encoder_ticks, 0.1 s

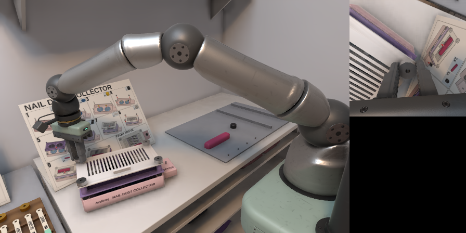R joints -44 55 -11 58 10 67 -82, 568 427 109, 0 0 -100, 90 43 0, 24. Torso joints 498. Base. Camera -107 587 492, 71 -59 -39, -66 -75 -5
1543,2675,1917,2709,2166,2815,1116,24,498,0,0,2048

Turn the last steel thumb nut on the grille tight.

1517,2679,1861,2714,2215,2817,1404,18,498,0,0,2048
